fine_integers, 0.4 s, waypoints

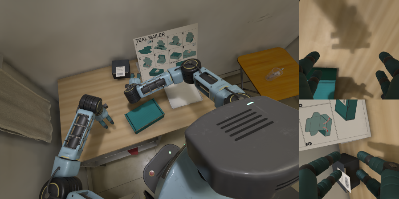R 580 -199 917, 55 -58 -60, -42 43 -80, 26, tips 18 -21 131, 19 21 131, -19 21 131, -19 -21 131. L 521 98 948, 14 -1 -99, 99 -10 14, 99, tips 19 58 131, 19 -57 131, -19 -57 131, -19 57 131. Base. Camera 157 106 1701, 31 -30 -90, -72 -70 -1
58026,-19918,91707,-9519,23585,-11895,2630,1833,-2136,13112,1857,2114,13113,-1857,2087,13129,-1857,-2104,13092,52125,9817,94838,22579,20314,1385,9909,1896,5785,13121,1857,-5743,13100,-1857,-5742,13110,-1857,5745,13096,0,0,0

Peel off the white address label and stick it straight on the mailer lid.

57937,-19897,91783,-9480,23618,-11797,2632,1833,-2135,13109,1857,2117,13139,-1857,2114,13136,-1857,-2141,13159,52027,9849,94893,22567,20300,1408,9941,1890,5807,13115,1857,-5781,13091,-1857,-5780,13101,-1857,5785,13086,6718,-718,1071
